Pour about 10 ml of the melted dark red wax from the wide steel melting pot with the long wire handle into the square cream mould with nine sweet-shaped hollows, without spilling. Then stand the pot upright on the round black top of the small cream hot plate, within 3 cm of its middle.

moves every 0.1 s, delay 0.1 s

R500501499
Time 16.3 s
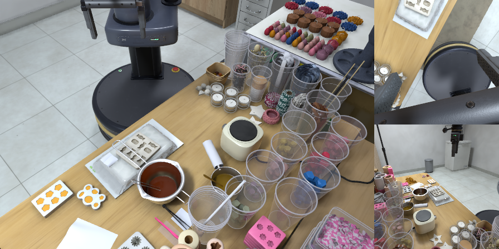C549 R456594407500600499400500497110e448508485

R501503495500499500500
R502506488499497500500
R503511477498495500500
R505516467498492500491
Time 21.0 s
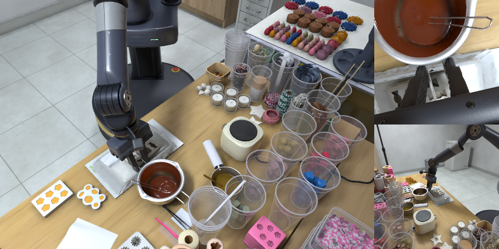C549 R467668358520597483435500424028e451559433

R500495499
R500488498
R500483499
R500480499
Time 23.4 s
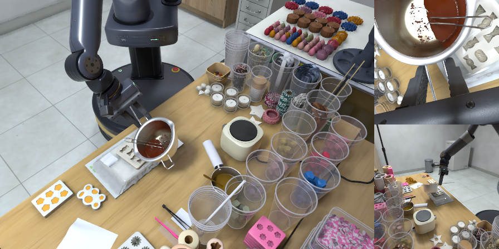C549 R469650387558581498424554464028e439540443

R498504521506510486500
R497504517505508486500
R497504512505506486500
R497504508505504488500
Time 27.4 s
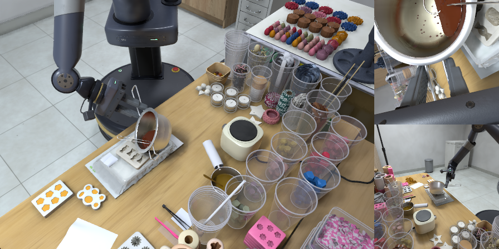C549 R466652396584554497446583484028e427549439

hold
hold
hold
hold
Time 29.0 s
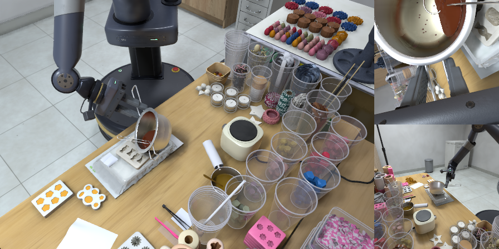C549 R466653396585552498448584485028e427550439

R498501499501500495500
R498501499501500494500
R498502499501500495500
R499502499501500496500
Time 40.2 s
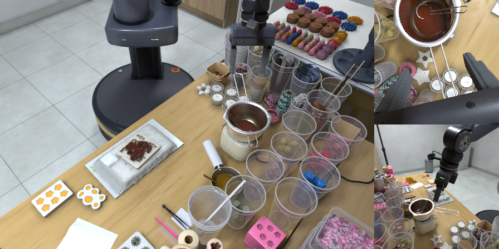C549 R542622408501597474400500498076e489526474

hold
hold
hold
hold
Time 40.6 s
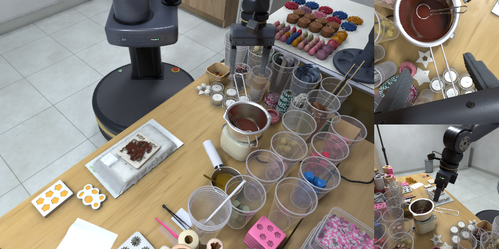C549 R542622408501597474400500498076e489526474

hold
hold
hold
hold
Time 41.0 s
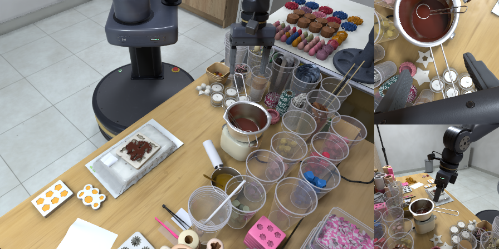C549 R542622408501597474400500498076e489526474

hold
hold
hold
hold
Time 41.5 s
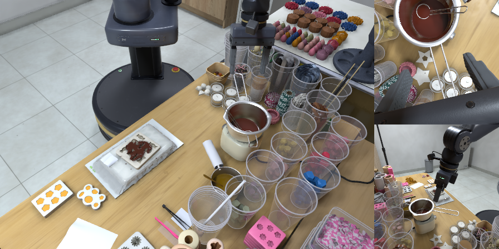C549 R542622408501597474400500498076e489526474

done
